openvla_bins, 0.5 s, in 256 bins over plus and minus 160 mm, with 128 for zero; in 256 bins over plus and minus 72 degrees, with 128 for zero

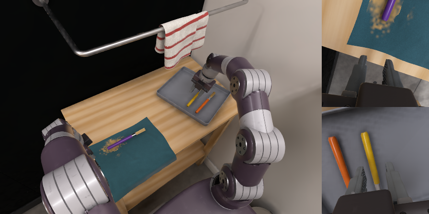R 175 -71 974, -22 50 84, -75 -63 18, 35. L -277 180 737, 4 48 87, 70 61 -37, 30. Base. Camera 785, 8 -59 -80

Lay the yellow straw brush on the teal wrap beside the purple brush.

139 122 134 129 127 127 95 128 128 128 128 128 128 80 128 128 128
